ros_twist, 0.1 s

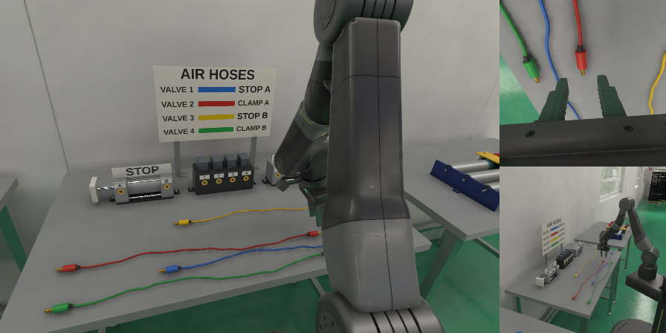R 508 26 920, 10 -23 -97, 91 41 0, 34. Base. Camera -175 147 1423, 87 11 -47, 16 -98 7

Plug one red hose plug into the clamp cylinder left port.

twist: {linear: {x: 0.004, y: 0.003, z: -0.001}, angular: {x: 0.00, y: 0.00, z: 0.00}}
gripper: {position: 0.031}
cmd_vel: {linear: {x: 0.000, y: 0.000}, angular: {z: 0.00}}
